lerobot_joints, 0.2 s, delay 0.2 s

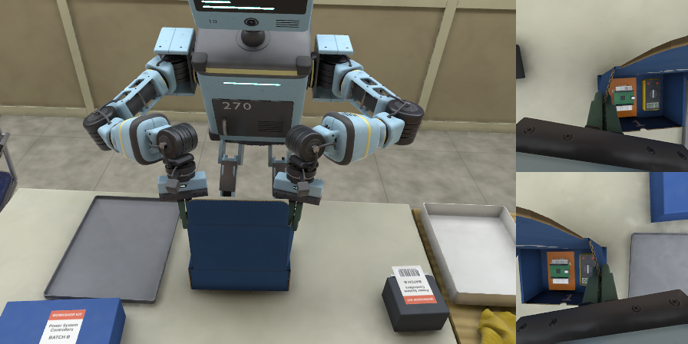R joints 105 28 -66 92 67 -95 43, 602 -128 206, 29 8 -95, 25 -97 0, 2. L joints 116 31 -83 94 77 -85 49, 593 128 207, 29 -7 -95, -23 -97 1, 2. Torso joints 399. Base. Camera 1314 71 934, -78 -3 -62, -5 100 1
{"right_j1.pos": 104.8, "right_j2.pos": 28.0, "right_j3.pos": -66.2, "right_j4.pos": 91.6, "right_j5.pos": 66.6, "right_j6.pos": -94.9, "right_j7.pos": 42.9, "right_grip.pos": 2, "left_j1.pos": 116.4, "left_j2.pos": 31.4, "left_j3.pos": -82.8, "left_j4.pos": 93.9, "left_j5.pos": 76.7, "left_j6.pos": -85.0, "left_j7.pos": 49.2, "left_grip.pos": 2, "t1.pos": 399.4, "forward.pos": 0.0, "left.pos": 0.0, "turn_left.pos": 0.0}

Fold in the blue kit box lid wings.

{"right_j1.pos": 101.6, "right_j2.pos": 27.6, "right_j3.pos": -68.9, "right_j4.pos": 103.2, "right_j5.pos": 53.2, "right_j6.pos": -96.8, "right_j7.pos": 69.6, "right_grip.pos": 0, "left_j1.pos": 115.2, "left_j2.pos": 30.5, "left_j3.pos": -86.2, "left_j4.pos": 105.0, "left_j5.pos": 62.7, "left_j6.pos": -87.1, "left_j7.pos": 79.1, "left_grip.pos": 0, "t1.pos": 400.5, "forward.pos": 0.1, "left.pos": 0.0, "turn_left.pos": 0.0}
